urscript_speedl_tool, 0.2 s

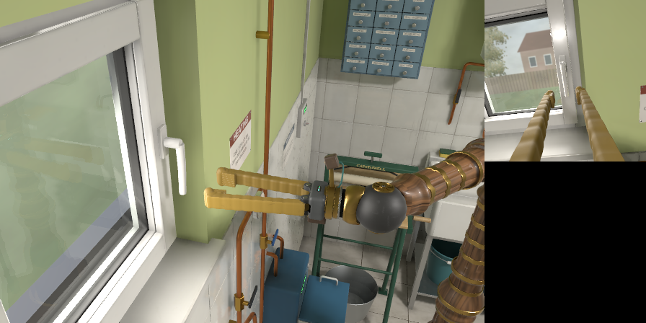R -46 493 747, -97 2 26, 26 0 97, 60. Camera 2200, 0 50 87, 100 0 0

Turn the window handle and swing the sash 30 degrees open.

speedl(in_tool([0.014, 0.004, 0.015, -0.07, 0.02, -0.01]), a=5)
rq_move(145)
